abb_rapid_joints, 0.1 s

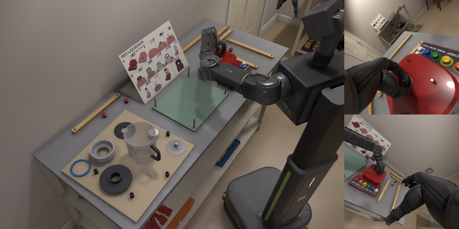R joints 146 52 -109 114 106 -72 41, 449 -156 1286, 0 0 -100, 94 35 0, 81, tips 13 -10 103, 18 89 104, 3 90 105, -11 90 102, -24 88 86. L joints 74 21 -74 55 96 -62 -45, 644 67 961, 0 2 -100, -33 94 2, 31, tips 11 -18 104, 20 -61 106, 4 -61 105, -8 -34 47, -18 -34 43. Torso joints 764. Base. Camera -582 884 2051, 62 -26 -74, -40 -92 -1
T_ROB_R: MoveAbsJ [145.5,51.8,-109.4,114.1,106.4,-71.7,41.5], vmax, fine, tool0;
T_ROB_R: g_MoveTo 80.6;
T_ROB_R: Set_thumb [12.5,-10.4,103.3];
T_ROB_R: Set_index [17.7,89.1,104.2];
T_ROB_R: Set_middle [3.3,89.7,105.3];
T_ROB_R: Set_ring [-10.6,90.0,102.2];
T_ROB_R: Set_little [-23.7,87.9,85.7];
T_ROB_L: MoveAbsJ [74.3,20.6,-74.0,54.6,96.4,-62.0,-44.8], vmax, fine, tool0;
T_ROB_L: g_MoveTo 30.6;
T_ROB_L: Set_thumb [11.1,-17.9,104.3];
T_ROB_L: Set_index [19.8,-61.4,106.0];
T_ROB_L: Set_middle [4.4,-60.9,105.2];
T_ROB_L: Set_ring [-8.4,-34.2,47.4];
T_ROB_L: Set_little [-18.4,-34.1,43.1];
Set_torso [764.1];
Set_base [0.0,0.0,0.0];

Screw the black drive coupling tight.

T_ROB_R: MoveAbsJ [145.6,51.8,-109.4,113.9,106.5,-71.8,41.4], vmax, fine, tool0;
T_ROB_R: Set_thumb [12.5,-10.3,103.3];
T_ROB_R: Set_index [17.8,89.0,104.3];
T_ROB_R: Set_ring [-10.6,89.9,102.2];
T_ROB_L: MoveAbsJ [77.0,27.2,-83.8,73.1,74.0,-50.7,7.9], vmax, fine, tool0;
T_ROB_L: g_MoveTo 36.5;
T_ROB_L: Set_thumb [11.4,-15.9,104.3];
T_ROB_L: Set_index [19.8,-64.3,106.0];
T_ROB_L: Set_middle [4.9,-64.8,105.1];
T_ROB_L: Set_ring [-8.4,-34.1,52.1];
T_ROB_L: Set_little [-17.4,-33.1,46.0];
Set_torso [763.2];
Set_base [0.1,0.0,0.0];
